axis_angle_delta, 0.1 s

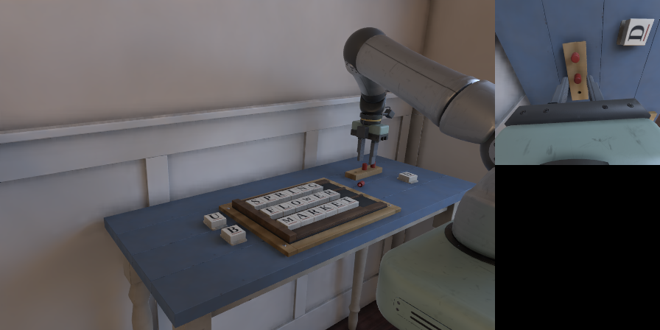R 575 -351 855, 0 0 -100, -100 -1 0, 35. Base. Camera -154 639 1212, 78 -55 -31, -57 -82 1

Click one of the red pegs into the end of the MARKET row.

position: -0.1 0.0 -1.2
base: 0.0 0.0 0.0
